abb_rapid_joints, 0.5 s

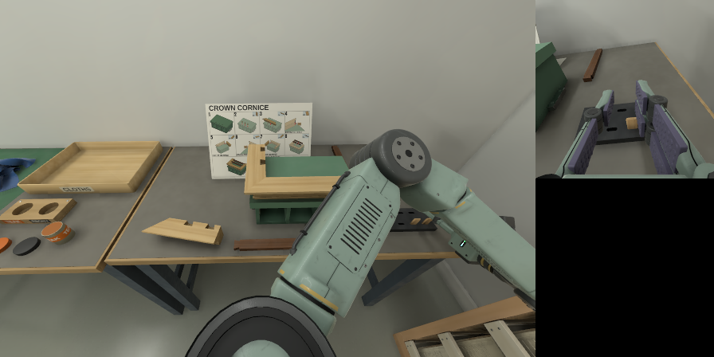R joints 38 110 114 103 128 113 -124, 514 -513 913, 95 -6 -31, -10 -99 -13, 27. Torso joints 618. Base. Camera 238 -7 1352, 72 -6 -69, -8 -100 0
MoveAbsJ [38.2,109.8,114.5,102.8,127.5,113.5,-123.8], vmax, fine, tool0;
g_MoveTo 27.5;
Set_torso [617.9];
Set_base [0.0,0.0,0.0];

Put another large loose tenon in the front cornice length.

MoveAbsJ [43.8,105.8,123.1,99.5,129.7,113.1,-137.2], vmax, fine, tool0;
Set_base [0.1,0.0,0.0];
